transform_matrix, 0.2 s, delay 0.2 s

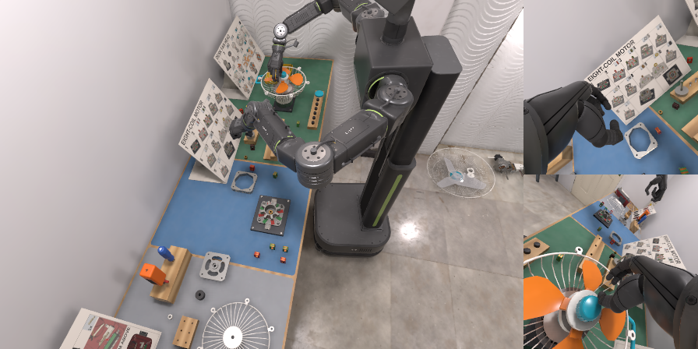R 434 -356 204, 0 0 -100, 30 95 0, 27, tips 19 27 102, 20 67 105, 6 67 105, -8 33 55, -18 33 50. L 544 128 309, -3 -14 -99, -97 25 0, 12, tips 14 -22 90, 15 -56 92, 5 -37 62, -8 -34 55, -18 -34 49. Base. Camera 339 868 1127, 12 -56 -82, -99 -7 -9
right matrix: -0.953 0.302 -0.004 0.434 0.302 0.953 -0.002 -0.356 0.004 -0.003 -1.000 0.204; gripper: 0.027; thumb: 0.019 0.027 0.102; index: 0.020 0.067 0.105; middle: 0.006 0.067 0.105; ring: -0.008 0.033 0.055; little: -0.018 0.033 0.050
left matrix: -0.246 -0.969 -0.032 0.544 -0.959 0.248 -0.139 0.128 0.143 -0.003 -0.990 0.309; gripper: 0.012; thumb: 0.014 -0.022 0.090; index: 0.015 -0.056 0.092; middle: 0.005 -0.037 0.062; ring: -0.008 -0.034 0.055; little: -0.018 -0.034 0.049
base: 0.000 0.000 0.000

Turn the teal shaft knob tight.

right matrix: -0.954 0.299 0.000 0.417 0.299 0.954 -0.001 -0.372 0.000 -0.001 -1.000 0.202; gripper: 0.046; thumb: 0.005 0.007 0.104; index: 0.020 0.068 0.105; little: -0.017 0.033 0.050
left matrix: -0.246 -0.969 -0.031 0.543 -0.959 0.248 -0.137 0.126 0.140 -0.004 -0.990 0.310; gripper: 0.011; index: 0.015 -0.056 0.091; ring: -0.008 -0.034 0.056
